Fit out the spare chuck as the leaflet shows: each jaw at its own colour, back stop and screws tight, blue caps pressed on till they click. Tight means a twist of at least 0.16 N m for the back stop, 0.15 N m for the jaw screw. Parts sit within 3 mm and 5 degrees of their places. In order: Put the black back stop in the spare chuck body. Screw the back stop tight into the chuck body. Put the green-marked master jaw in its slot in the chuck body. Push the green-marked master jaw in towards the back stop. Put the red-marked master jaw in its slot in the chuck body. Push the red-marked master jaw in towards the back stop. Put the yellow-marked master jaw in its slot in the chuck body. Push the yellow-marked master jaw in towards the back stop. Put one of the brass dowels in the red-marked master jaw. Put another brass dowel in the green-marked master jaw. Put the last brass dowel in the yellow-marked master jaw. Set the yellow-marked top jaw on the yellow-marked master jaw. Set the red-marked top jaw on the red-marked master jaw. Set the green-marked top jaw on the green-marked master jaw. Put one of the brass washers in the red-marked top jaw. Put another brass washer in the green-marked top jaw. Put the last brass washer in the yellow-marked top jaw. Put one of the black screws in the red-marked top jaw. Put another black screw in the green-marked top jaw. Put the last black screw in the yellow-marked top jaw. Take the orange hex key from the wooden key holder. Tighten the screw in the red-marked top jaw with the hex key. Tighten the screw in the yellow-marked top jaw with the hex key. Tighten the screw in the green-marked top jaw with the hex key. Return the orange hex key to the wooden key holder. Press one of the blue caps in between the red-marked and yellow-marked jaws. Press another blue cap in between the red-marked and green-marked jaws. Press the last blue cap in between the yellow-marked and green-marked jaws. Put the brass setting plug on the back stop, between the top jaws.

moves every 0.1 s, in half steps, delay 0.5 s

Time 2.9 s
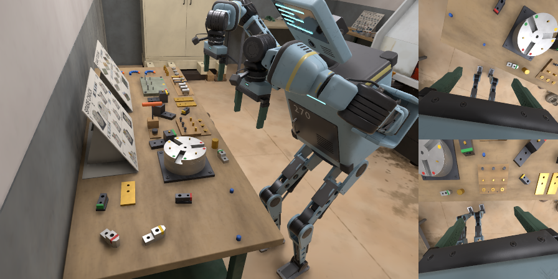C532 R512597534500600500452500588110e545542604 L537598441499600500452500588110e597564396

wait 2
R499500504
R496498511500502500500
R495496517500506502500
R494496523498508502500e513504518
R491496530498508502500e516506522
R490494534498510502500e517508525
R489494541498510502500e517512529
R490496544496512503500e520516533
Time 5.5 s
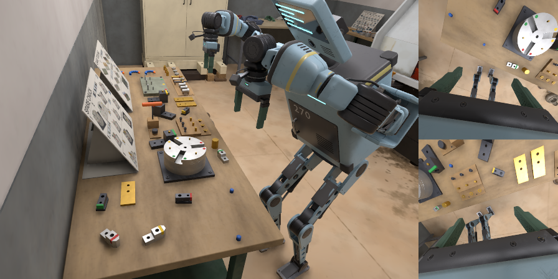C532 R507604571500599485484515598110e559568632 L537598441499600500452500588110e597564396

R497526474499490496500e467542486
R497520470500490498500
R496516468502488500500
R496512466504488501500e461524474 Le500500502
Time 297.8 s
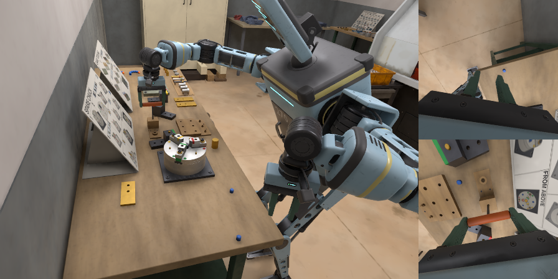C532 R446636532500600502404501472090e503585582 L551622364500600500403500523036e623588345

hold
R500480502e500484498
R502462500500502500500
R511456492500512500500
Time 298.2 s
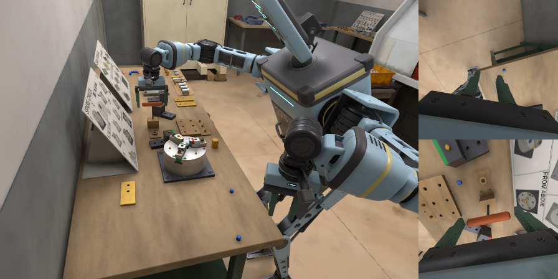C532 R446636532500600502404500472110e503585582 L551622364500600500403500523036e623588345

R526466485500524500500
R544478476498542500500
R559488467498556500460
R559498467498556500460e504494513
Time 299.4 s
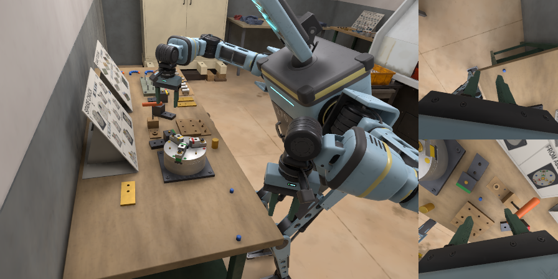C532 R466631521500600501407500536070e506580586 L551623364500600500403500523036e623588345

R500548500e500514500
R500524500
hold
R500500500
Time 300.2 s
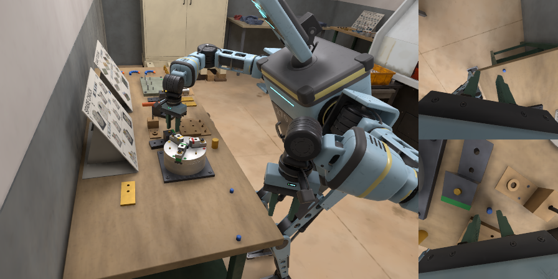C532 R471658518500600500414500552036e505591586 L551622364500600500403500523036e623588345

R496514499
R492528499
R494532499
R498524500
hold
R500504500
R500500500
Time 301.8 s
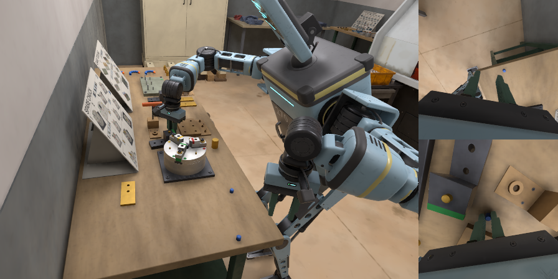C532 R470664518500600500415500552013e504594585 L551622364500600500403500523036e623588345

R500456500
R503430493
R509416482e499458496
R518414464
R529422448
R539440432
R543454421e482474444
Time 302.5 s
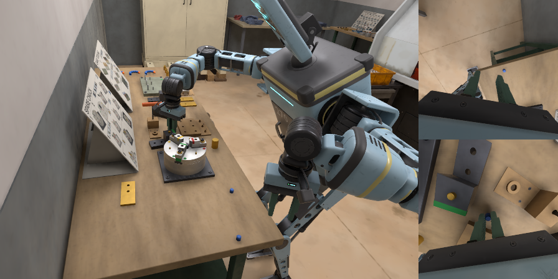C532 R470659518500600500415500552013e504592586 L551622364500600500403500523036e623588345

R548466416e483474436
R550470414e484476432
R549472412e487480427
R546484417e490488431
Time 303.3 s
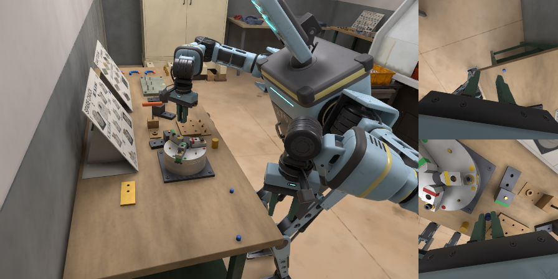C532 R483633494500600501414500552013e499579568 L551622364500600500403500523036e623588345

R502514500
R500506500
hold
hold
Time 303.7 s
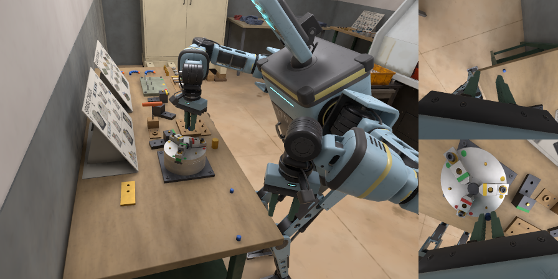C532 R491634479500600501415500552013e497578556 L551622364500600500403500523036e623588345

hold
hold
hold
R498512500
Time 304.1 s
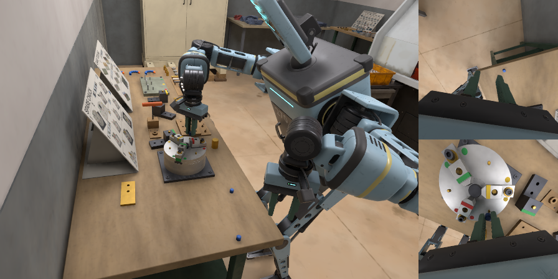C532 R492638479500600500415500552013e497580555 L551622364500600500403500523036e623588345

R496522501
R496524503
R498520500
R500518500
R500518500
R500514500
hold
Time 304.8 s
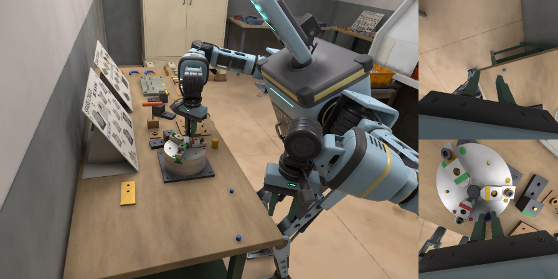C532 R491640479500600500415500552013e497581555 L551622364500600500403500523036e623588345

R500504502
R500496502
hold
hold
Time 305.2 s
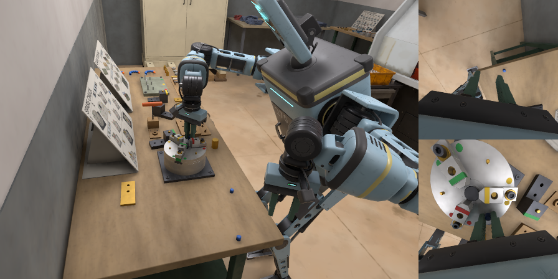C532 R491643479500600500415500552013e497583555 L551622364500600500403500523036e623588345

hold
hold
R500494500500500500513
hold
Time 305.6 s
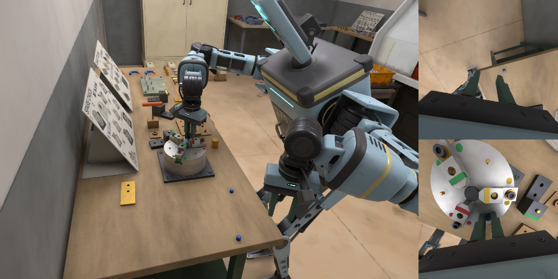C532 R491643479500600500415500552013e497583555 L551622364500600500403500523036e623588345

hold
hold
hold
hold
R500482502 L493508519500498500500
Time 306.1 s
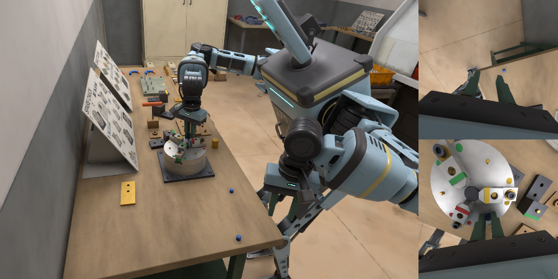C532 R491643479500600500415500552013e497583555 L551622364500600500403500523036e623588345

R499464506 L485516543500496500500
R499452527 L480524569500494500500
R499450553e511470551 L473530586500492500500
R498460582 L470532597500492500500
R499474600 L469532599500490500500
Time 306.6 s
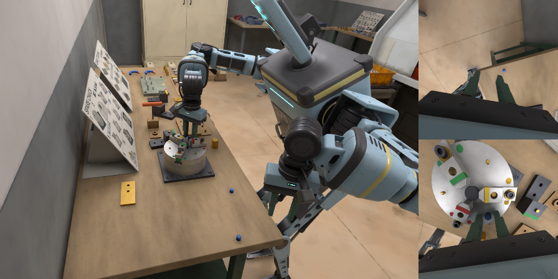C532 R491642479500600500415500552026e497583555 L551622364500600500403500523036e623588345

R501486608 L469536599500490500500
R499486608 L469534599500490500500
R499488608e541502596 L469534599500490500500e400498522
R499490608e549502591 L469536599500492500500e400496530
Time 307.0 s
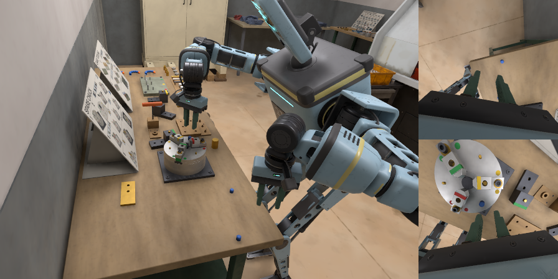C532 R491632487499600499414500552026e498578561 L546628380500600500402500518036e615587345

R501490608e554510588 L468538597500492502500
R501490608e559512583 L470544593502492502500
R499490608502500500500 L475558579502492500500
R498488606 L482570562500494500500
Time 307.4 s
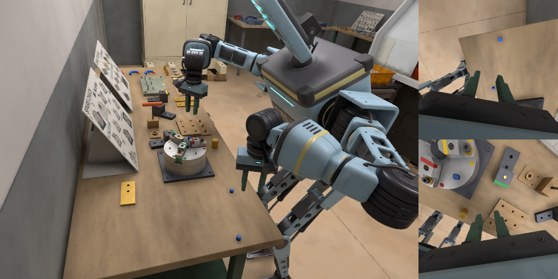C532 R491629510500600499414500552026e504578583 L539636402500600499401500511036e596587347

R498488606 L490566536
R500488606 L496550513
R500488604502502500500 L498526502
R501490597 L500508500
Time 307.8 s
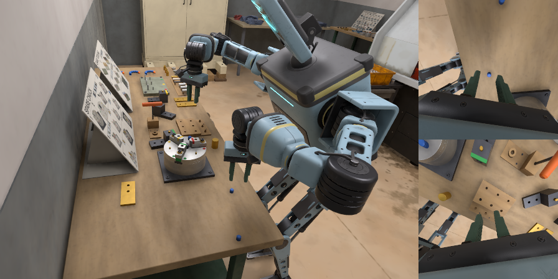C532 R491626533500600499414500552026e516580603 L532645422500600500400500505036e575588355

R500494579
R500496555
R499496527502500500500
hold
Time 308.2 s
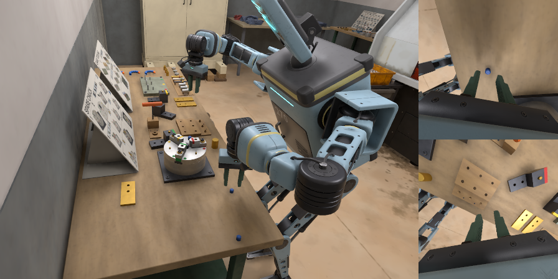C532 R492624556500600499414500552026e531584617 L531657429500600499400500503036e566595361

hold
hold
hold
L500516500
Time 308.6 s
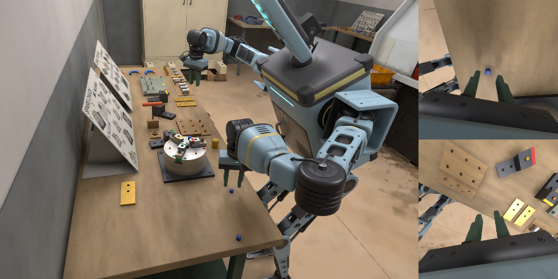C532 R492623571500600499415500552026e542588624 L531657429500600499400500503036e566595361

L502530498
L502532498
L502524500
L500514500
hold
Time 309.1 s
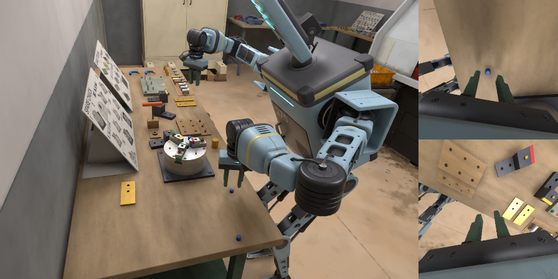C532 R492622571500600500415500552026e543588624 L530657429500600500400500503036e566595361

L500500500
L500500500500498500464
hold
hold
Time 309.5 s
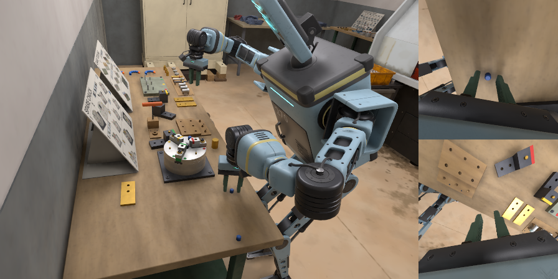C532 R492622571500600500415500552026e543588624 L531663428500600499400500503036e566599361

hold
hold
hold
hold
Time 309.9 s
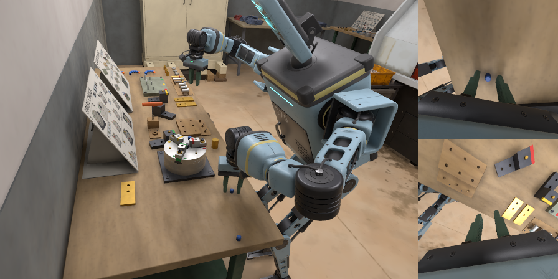C532 R492622571500600500415500552026e543588624 L531664428500600499400500502035e566599361

hold
L500476502
L498450502
L487426508500494500500e489456506
L473412519500488500500e476448516
L455412534500480500500e458452536
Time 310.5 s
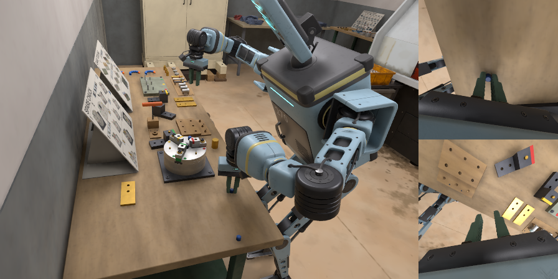C532 R492622571500600500415500552026e543588624 L531664428500600499400500502013e566599361

L441424547500474500500e446462548
L427440556500468500500e438466562
L419452561500464500500
L416460564500462500500
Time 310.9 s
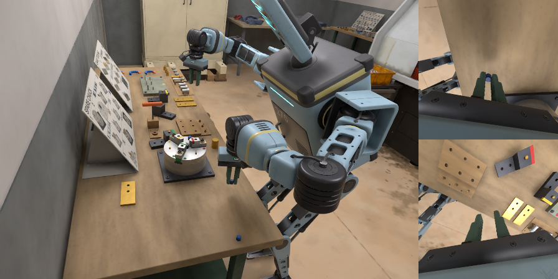C532 R492622571500600500415500552026e543588624 L530655429500600500400500501013e565594361

L420472563500464502500
L432496553500470502500
L450522537500478502500
R500500500 L473534519500488502500
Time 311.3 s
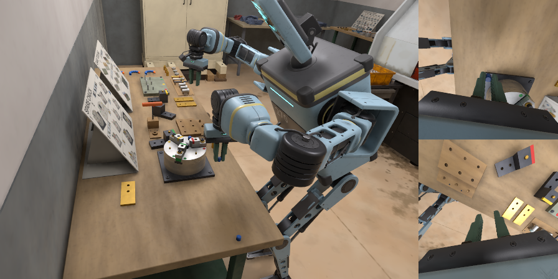C532 R492622571500600500415500552026e543588624 L515636440500600500402500478013e554585371

L491530506
L500518500
L502506500500500500500
hold
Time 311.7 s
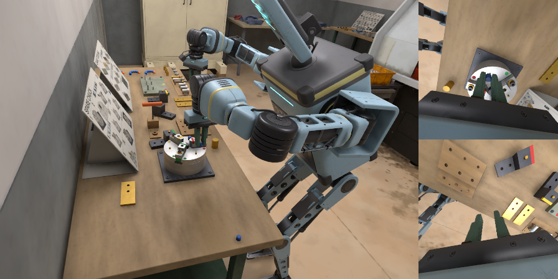C532 R492623571500600500415500552026e543588624 L500633453501600500411500455013e543582387

hold
hold
hold
hold
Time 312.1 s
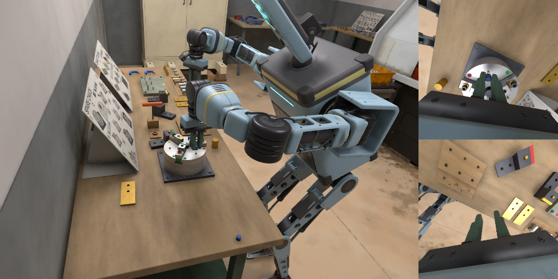C532 R492622571500600500415500552026e543588624 L498638454500600500412500452013e541585390

L500512500
L500524500
L500526500
L500520500
L500520500
L500520500
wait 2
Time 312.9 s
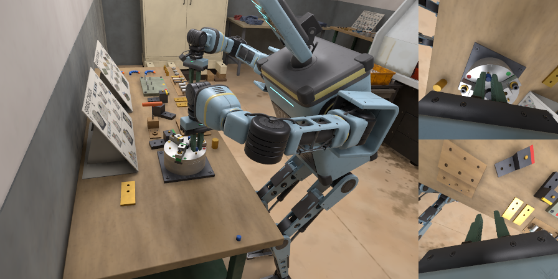C532 R492623571500600500415500552026e543588624 L498640454500600500412500452013e541586390

L500504500
L500498500
L500496500
hold
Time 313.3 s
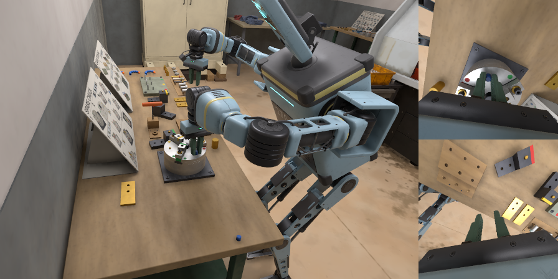C532 R492622571500600500415500552026e543588624 L498643454500600500412500452013e540588390

hold
L500496500500500500513
hold
hold
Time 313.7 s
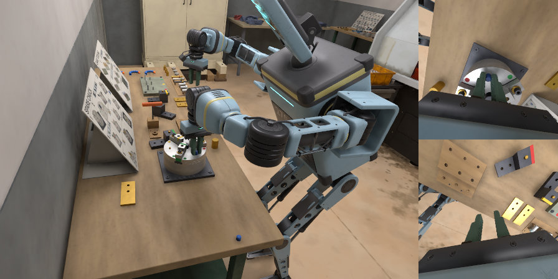C532 R492623571500600500415500552026e543588624 L498643454500600500412500452013e540588390

hold
hold
L500500500
hold
hold
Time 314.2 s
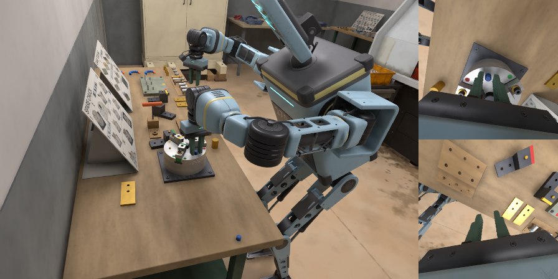C532 R492622571500600500415500552026e543588624 L498643454500600500412500452026e541587390

L500482500
L501464496500502500500
L509450480500512500500
L521452458500526500500e524474463
L533470431500542500500e542480438
L542494413500554500510
L546512407500558498500
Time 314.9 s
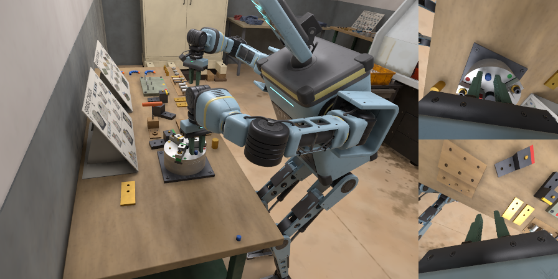C532 R492623571500600500415500552026e543588624 L498641454500600500412500452026e541587390

L546518407500558498500
L545520409500558500500
L547520408500560500500
L547520408500560498500
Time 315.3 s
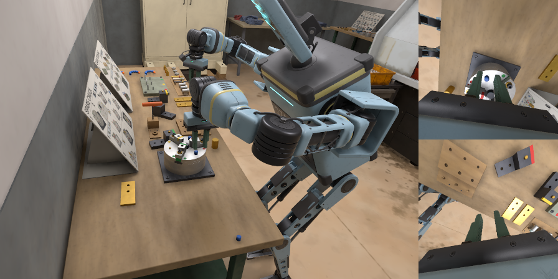C532 R492623571500600500415500552026e543588624 L502632446499600500405499469026e546582382

L545520407500558498500
L545522407500558498500e587508452
L547522408500558500500
L545524411500558500500
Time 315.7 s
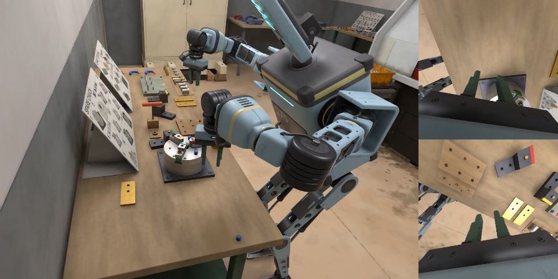C532 R492623571500600500415500552026e543588624 L511636425499600500401499512036e560585365

L544532413500556498500
L537548424500548498500
L528562440500538500500
L516560465500522500500
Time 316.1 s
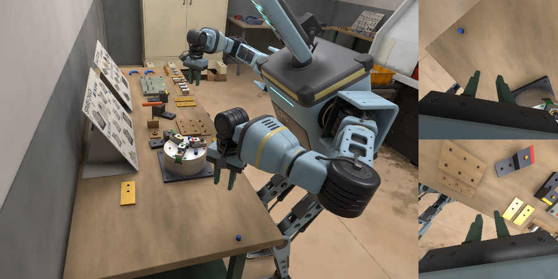C532 R492622571500600500415500552026e543588624 L521640405500600500415500553036e578589353

L506546487500510500500
L502526498
hold
hold
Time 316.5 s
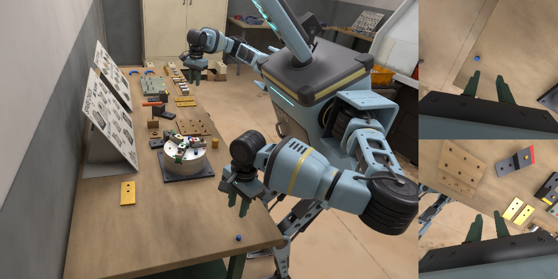C532 R492622571500600500415500552026e543588624 L530647387500600500443500582036e596592347

hold
hold
hold
hold
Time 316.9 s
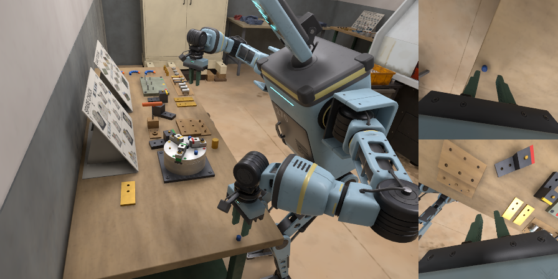C532 R492623571500600500415500552026e543588624 L532658382500600500453500588036e601596346

L498512488
L496524478
L499530482
L501526494
L500516500
hold
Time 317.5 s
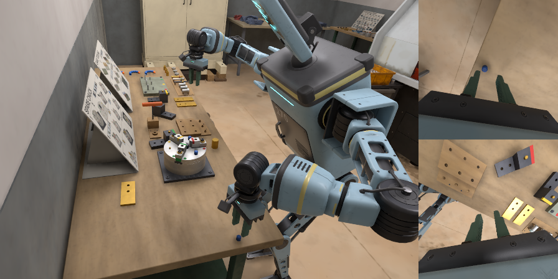C532 R492622571500600500415500552026e543588624 L532658382500600500452500588036e601596346

hold
L500500500500500500464
hold
hold
